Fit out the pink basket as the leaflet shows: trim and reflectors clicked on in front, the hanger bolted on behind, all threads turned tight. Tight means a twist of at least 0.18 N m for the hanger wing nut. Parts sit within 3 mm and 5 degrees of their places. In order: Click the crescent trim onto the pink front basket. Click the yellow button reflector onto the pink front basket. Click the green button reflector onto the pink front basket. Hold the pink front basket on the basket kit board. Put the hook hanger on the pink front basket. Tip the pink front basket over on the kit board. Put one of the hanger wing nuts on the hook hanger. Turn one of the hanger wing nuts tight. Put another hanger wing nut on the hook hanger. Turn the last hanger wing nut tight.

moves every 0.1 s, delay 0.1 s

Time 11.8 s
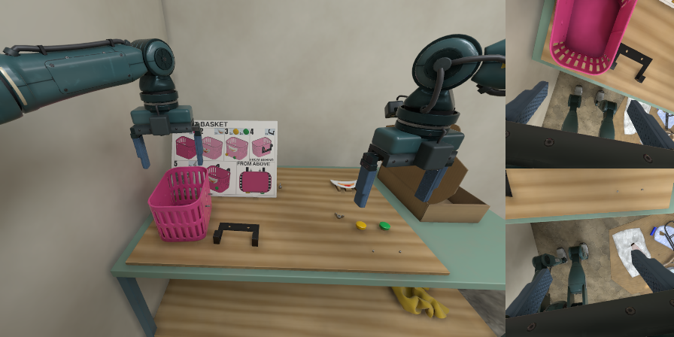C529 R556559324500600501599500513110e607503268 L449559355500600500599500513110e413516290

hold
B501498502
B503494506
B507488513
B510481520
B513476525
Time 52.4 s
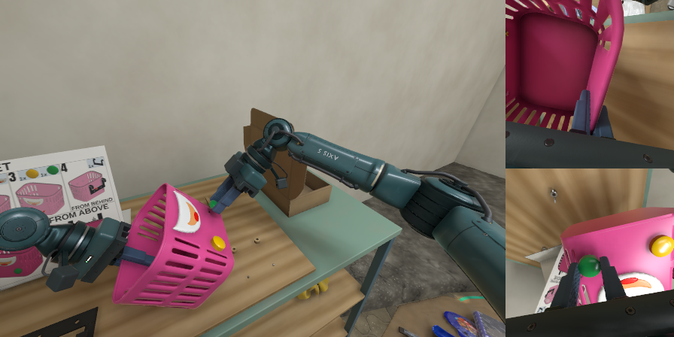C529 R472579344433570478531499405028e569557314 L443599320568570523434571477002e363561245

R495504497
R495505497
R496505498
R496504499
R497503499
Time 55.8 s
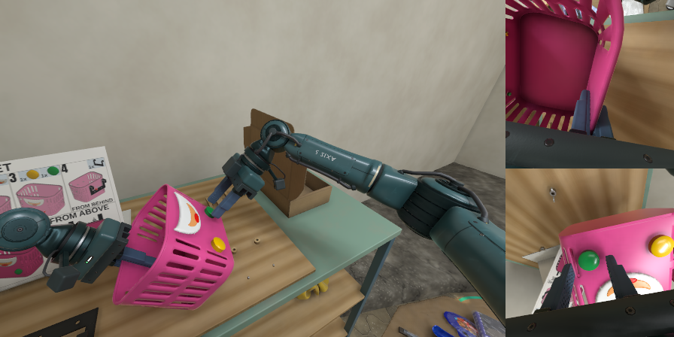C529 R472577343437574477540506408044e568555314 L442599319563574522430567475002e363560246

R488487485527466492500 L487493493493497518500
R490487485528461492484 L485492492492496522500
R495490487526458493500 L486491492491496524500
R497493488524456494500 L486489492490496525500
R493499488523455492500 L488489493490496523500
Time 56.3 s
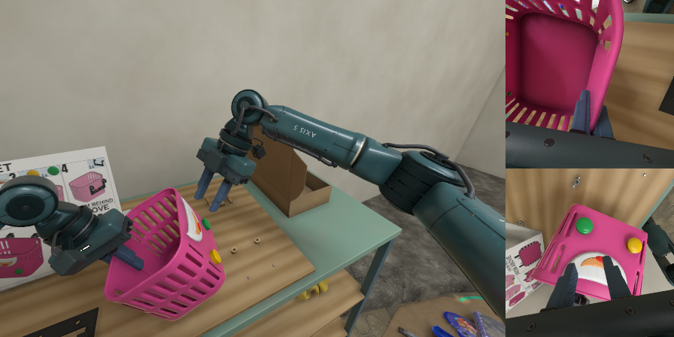C529 R468572336460590481586529457028e555544317 L436596316531594513413534464002e367554257

R488503487522455489500 L490490494492497520500e515487528
R486501486520458485500 L493493495494498515500e512488521
R487498487517463482500 L496495497496498510500
R490507491512474485500 L498498498498499505500
R494518494507485490500
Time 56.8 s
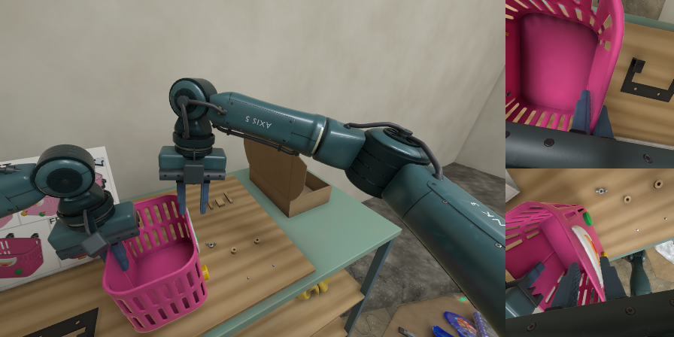C529 R462572329493600496593508535028e536535314 L432593313501600502410502457002e372550266

R498523498502494495500
R500519499500498498472
R500511500500500500500 L501499500
hold
hold
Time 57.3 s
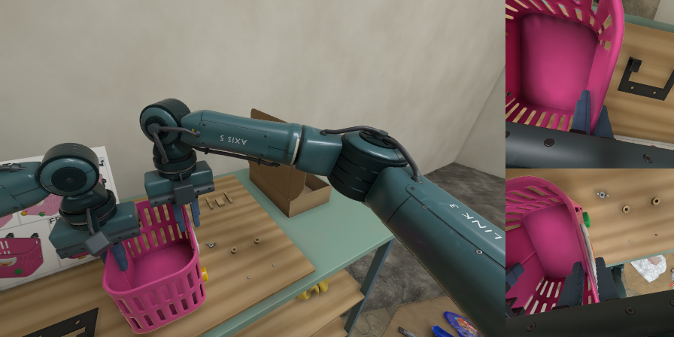C529 R461580328500600500590500543004e534538314 L432593313501600502410501457002e372550266

hold
hold
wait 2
L500501500500500500538
L499501499
L497500498
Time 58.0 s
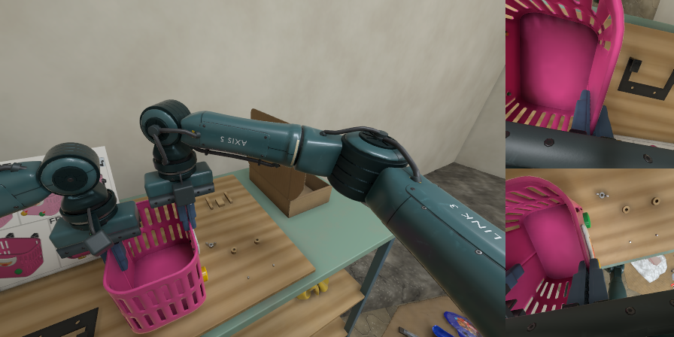C529 R461580329500600500590500543002e534537314 L432593313500600502410501457015e372550267

L495500498
L494500497
L494500497
hold
L499500499
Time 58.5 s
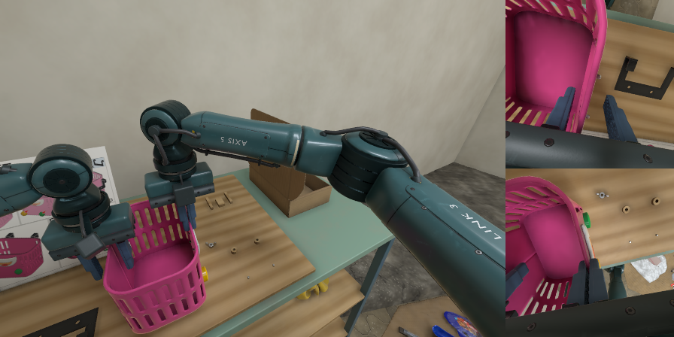C529 R461580329500600500590500543002e534538314 L429593312500600502410501457040e371550264

hold
hold
B500500497
B500500487
B500500471
B500500456
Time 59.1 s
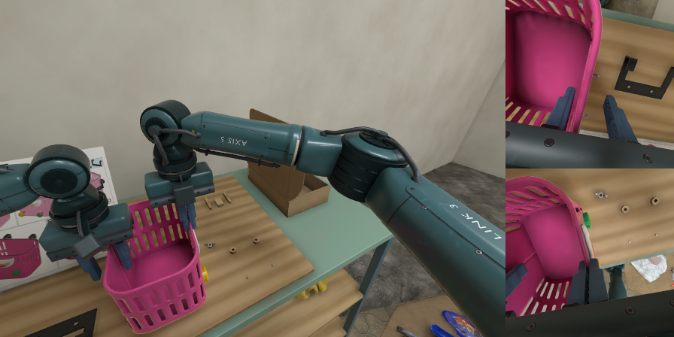C529 R461580329500600500590500543002e536538314 L429593312501600502410501457040e372550266

B500500444
B499500434
B499500427
B499500425
B500500426
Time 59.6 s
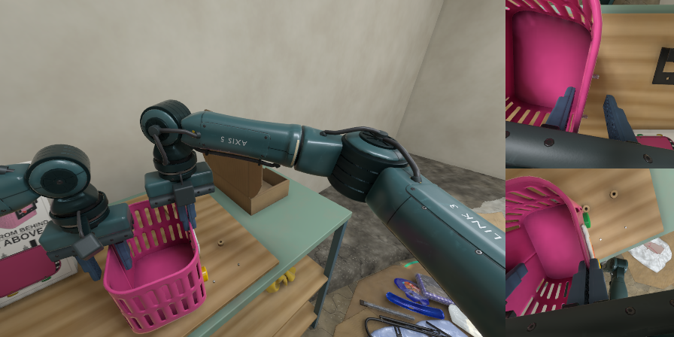C529 R461580329500600500590500543002e534537314 L429593312500600502410501457040e371550264

B500500430
B500500436
B500500447
B500500460
B500500474
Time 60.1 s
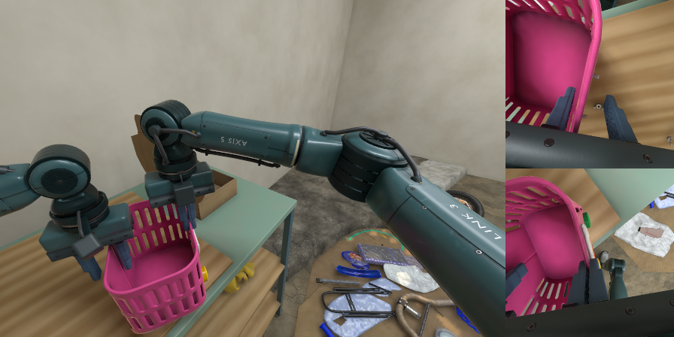C529 R461580329500600500590500543002e535538314 L429593312500600502410501457040e371550265

hold
hold
hold
hold
hold
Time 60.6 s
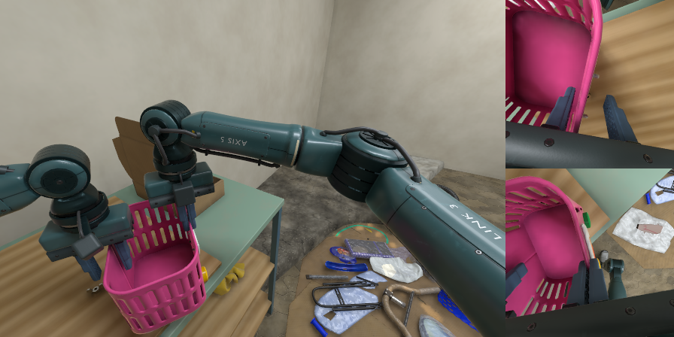C529 R461580328500600500590500543002e534538314 L429593312500600502410501457040e371550264

R500500500500500500500 L500486500
L500472499
L499461498500499500500
L496460494500495500506
L485474483500484500500
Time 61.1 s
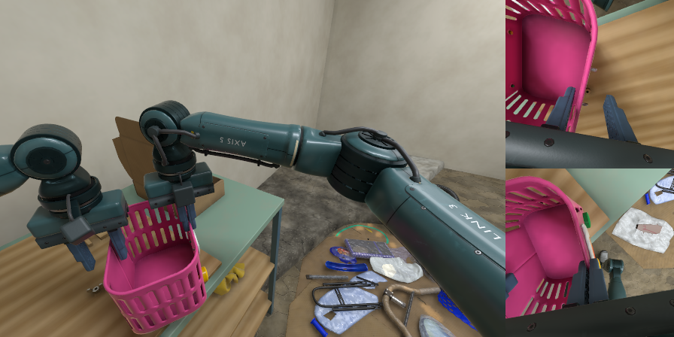C529 R461581328501600500590499543002e534538314 L428579310500600502411501454043e371545264

L473494470500473500500
L463513460499465500500
R510501508500502499500 L453526454497460502500
R500500500500500500500 L500500500500500500500
R506499505501501498500 L504494507499508503500
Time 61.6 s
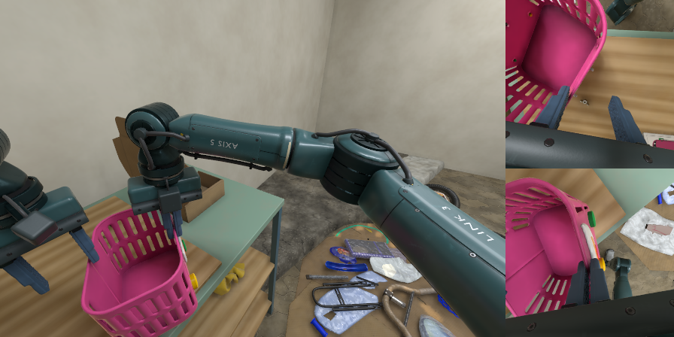C529 R453581322493600496587508548005e531539314 L421580299509599508438511422054e364546249

R505497505 L502499504498502503504
hold
hold
L500502501498499503500
L505501503495499506500
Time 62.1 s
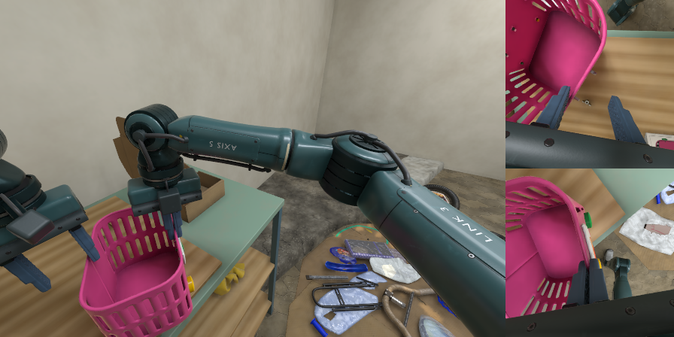C529 R455581324497600498588504547002e531538314 L423578301508599507431510429054e365546251

L508498504493500508500e512493528
L509490505494500507500e512486525
L506482503497500504500e509480514
R500499500500500500500 L503477501e505480505
R499498500 L501476500e504479501
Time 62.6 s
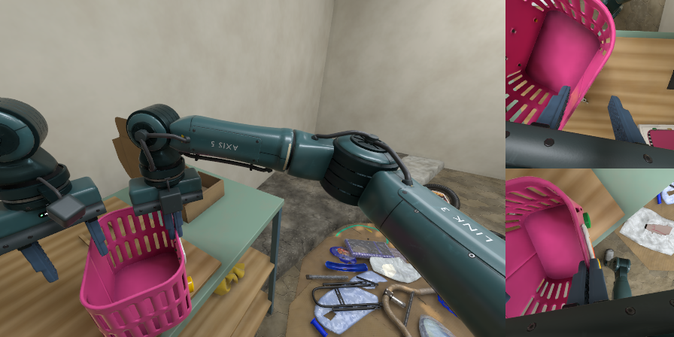C529 R456580324496600498588504547002e531538314 L427571303498600499431498428053e369539261

L500485500
hold
L500500500
hold
L498500499
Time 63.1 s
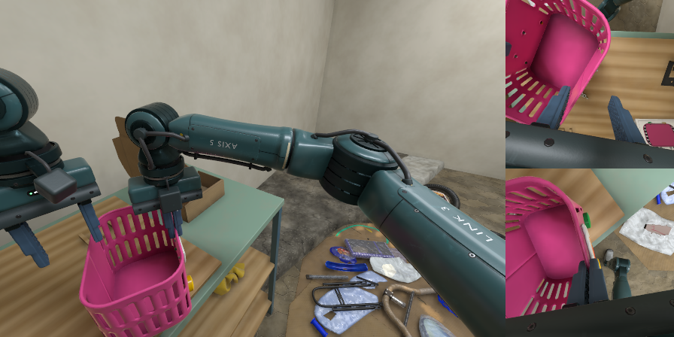C529 R456580324496600498588504547002e531538314 L426568303498600499430498428053e370535261

L488499493e493496485
L475498486e487496471
L466498480500499500500
R500500500499500502500 L461500477499497500492
R499503504495499508500 L461507473500491500500
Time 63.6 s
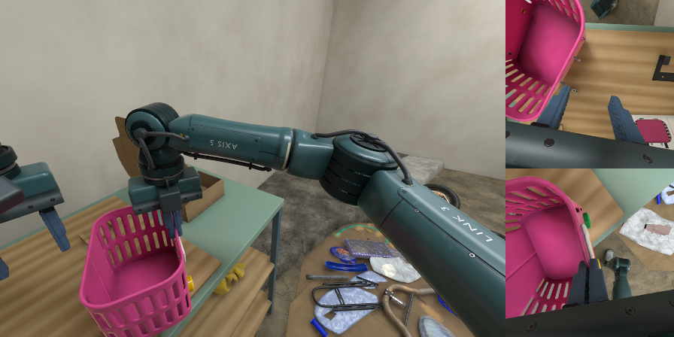C529 R456581324496600498588505547002e531538314 L413567296498600499432498427052e364537246

R499508509491498515500 L462515468500483501500
R498511513487497521500 L464525463500472501500
R497511515485497525500 L466533460500464501500
R497511517485497527500 L467538458500461501500
R498510517486498526500 L468539457500460501500
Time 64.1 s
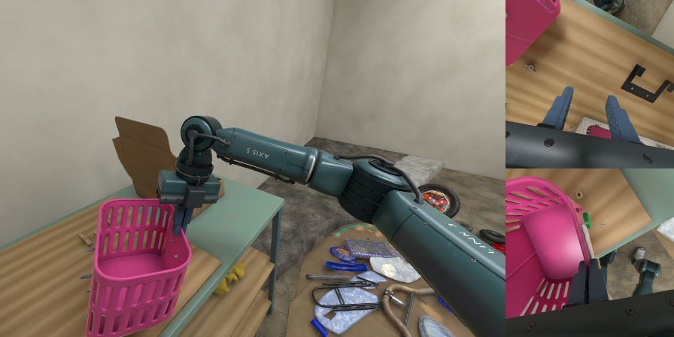C529 R454586331460588475576547546002e544554316 L395581276498600499476498403045e360547214

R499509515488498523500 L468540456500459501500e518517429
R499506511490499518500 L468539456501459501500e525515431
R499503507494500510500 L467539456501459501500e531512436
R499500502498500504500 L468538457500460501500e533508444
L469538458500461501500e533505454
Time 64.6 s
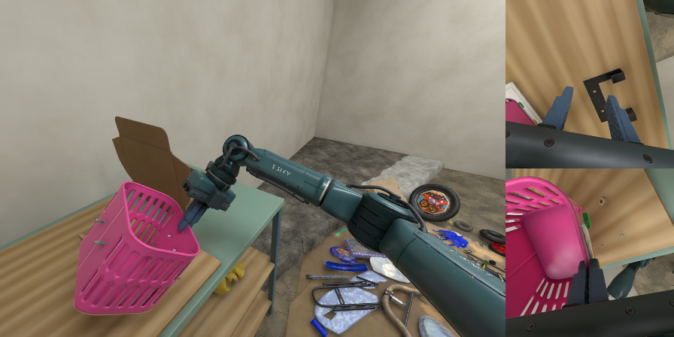C529 R454590336440571463560571538002e548565315 L377602254499600499549500413045e374554180

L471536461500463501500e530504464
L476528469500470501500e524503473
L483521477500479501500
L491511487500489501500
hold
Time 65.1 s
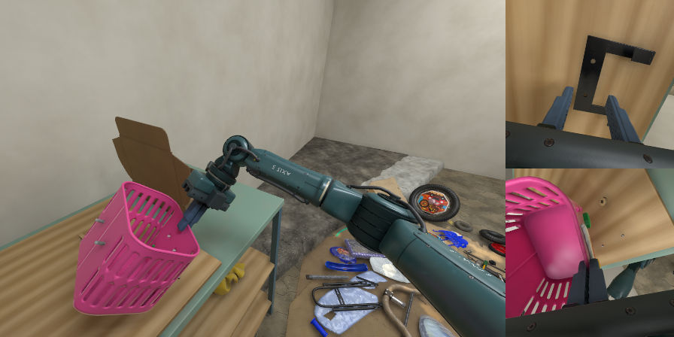C529 R454589336440571463560570539002e548565315 L366615239498600499583501445045e385555167

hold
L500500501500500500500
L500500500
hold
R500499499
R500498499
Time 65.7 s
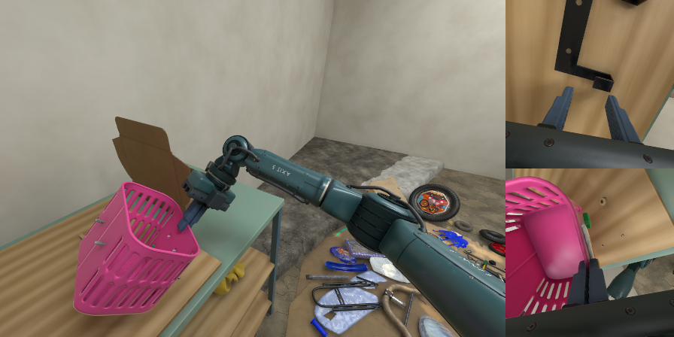C529 R454589336440571463560570539002e548565315 L366615239498600499583501445045e385555167

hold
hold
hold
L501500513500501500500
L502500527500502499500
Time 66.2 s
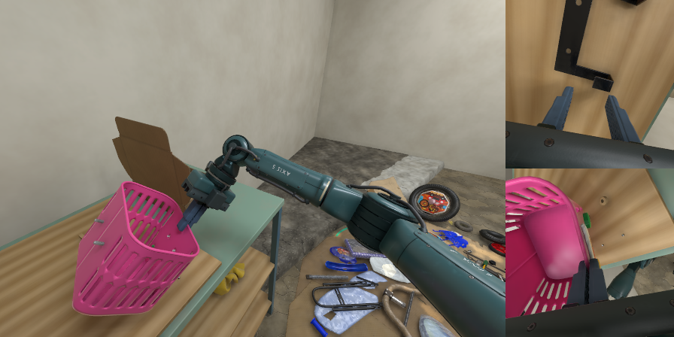C529 R454589336440571463560570539002e548565315 L367615241498600499583501444045e383555168

L502500538501503499500e472501532
L502502540501503499500e473502534
L503508536501503499500e476499535
L502515529e481497530
L501520517e489499518
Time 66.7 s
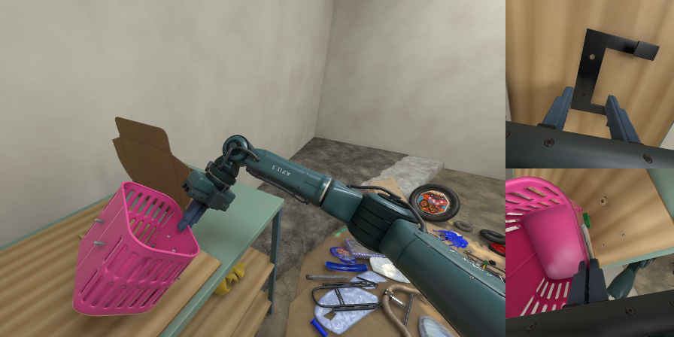C529 R454589335440571463560570539002e548565315 L368618259500600499580500440045e370554185

L500520506
L500518500
L500514499500501500500
L500507500
L500504500
